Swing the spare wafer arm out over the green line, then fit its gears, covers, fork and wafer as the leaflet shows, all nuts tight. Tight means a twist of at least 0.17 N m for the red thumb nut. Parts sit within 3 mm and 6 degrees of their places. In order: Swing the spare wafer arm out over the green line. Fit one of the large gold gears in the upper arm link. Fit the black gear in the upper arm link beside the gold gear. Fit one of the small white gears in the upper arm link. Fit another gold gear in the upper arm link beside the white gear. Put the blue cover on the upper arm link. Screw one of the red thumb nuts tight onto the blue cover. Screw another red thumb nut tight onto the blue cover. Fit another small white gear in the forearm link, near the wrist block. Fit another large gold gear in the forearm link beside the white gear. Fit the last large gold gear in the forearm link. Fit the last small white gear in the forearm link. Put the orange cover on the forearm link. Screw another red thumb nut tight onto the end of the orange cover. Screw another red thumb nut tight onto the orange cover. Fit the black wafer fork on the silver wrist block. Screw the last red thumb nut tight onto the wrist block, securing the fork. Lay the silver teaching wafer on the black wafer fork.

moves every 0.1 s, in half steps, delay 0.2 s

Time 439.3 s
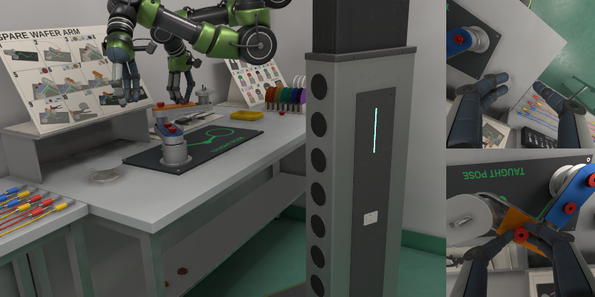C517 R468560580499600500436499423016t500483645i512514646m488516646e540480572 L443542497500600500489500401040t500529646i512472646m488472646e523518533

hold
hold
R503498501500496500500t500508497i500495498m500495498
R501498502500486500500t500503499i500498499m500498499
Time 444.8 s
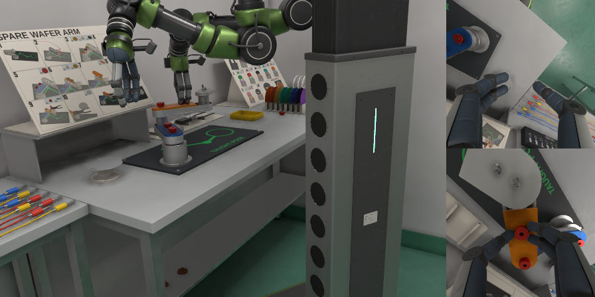C517 R467560580501600499551498414021t500481645i512519647m488518646e562501573 L443542498500600500489500401040t500529646i512472646m488472646e523518533

R500496500501406504500
R501496502501446504500
hold
hold
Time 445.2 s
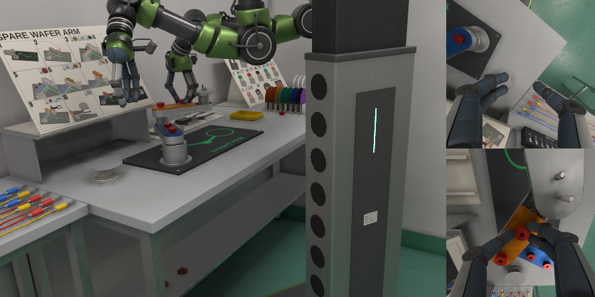C517 R467559580500600500589500455021t500481645i512519647m488518646e569506576 L443542498500600500489500401040t500529646i512472646m488472646e523518533

hold
hold
Rt500503501i500496500m500501500
Ri500495500
Rt500504500i500498500
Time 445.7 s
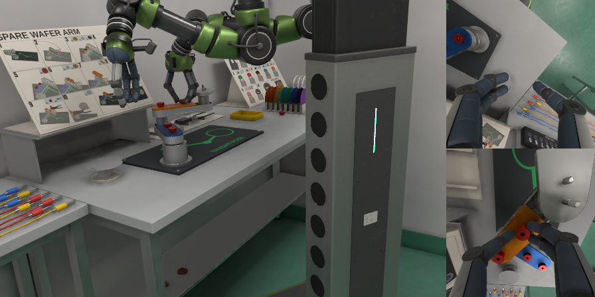C517 R467559580500600500591500458020t500482645i512519647m488519646e570506576 L443542497500600500489500401040t500529646i512472646m488472646e523518533

Rt500501499
Rt500504498i500496498m500496499
Rt500508497i500492497m500493498
R504500499500506500500t500510496i500490497m500491498
R504500499500542500500i500491497
R506498500500582500500t500506498i500494498m500495499
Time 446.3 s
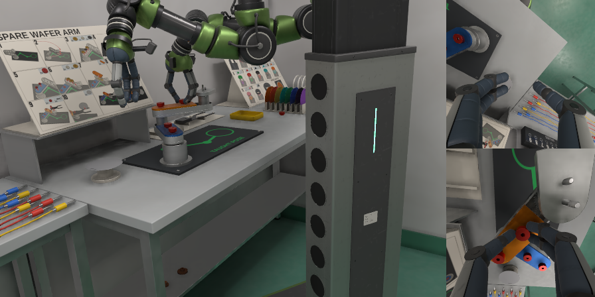C517 R467560581500600500591500458016t500484645i512517646m488518646e570506576 L443542498500600500489500401040t500529646i512472646m488472646e523518533

R506498500500616500500
R506498500500630500500t500507498
R506498500502636499500t500509497m500495498
R506498500502638499500t500510496i500494498m500494498
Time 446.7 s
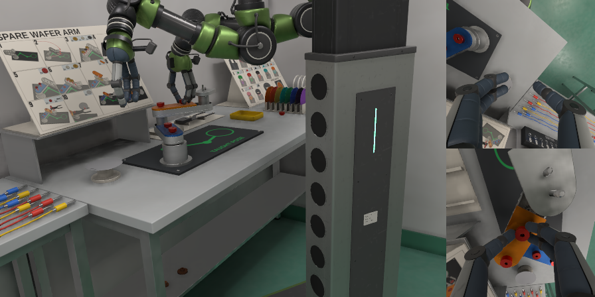C517 R468560581500600499565499424016t500484645i512516646m488518646e564503574 L442542498500600500489500401040t500529646i512472646m488472646e523518533

R506498500502638499500i500493498
R506498500502638499500
R506498500502638499500
R506498500501632497500
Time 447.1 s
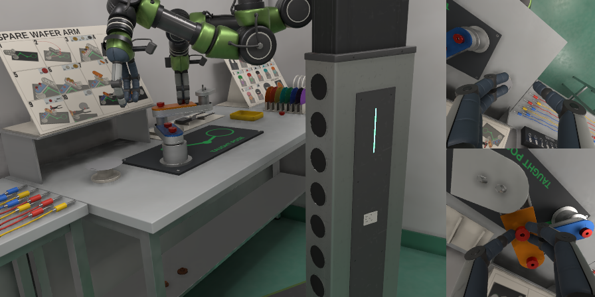C517 R468560581499600499496499400016t500484645i512516646m488518646e552493572 L443542498500600500489500401040t500529646i512472646m488472646e523518533

R506498500501598497500
hold
hold
hold
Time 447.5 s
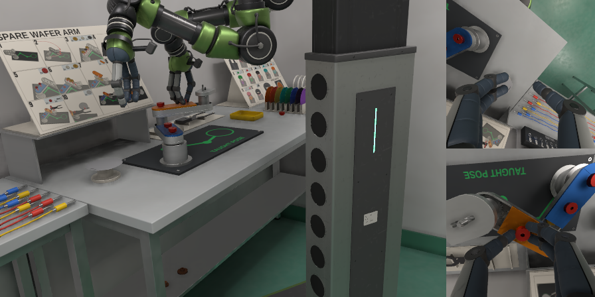C517 R468560581499600500436499423016t500485644i512517646m488518646e541481573 L443542497500600500489500401040t500529646i512472646m488472646e523518533

hold
hold
R503498501500496500500t500506498i500494498m500494498
R500498500500486500500t500502499i500498499m500498499
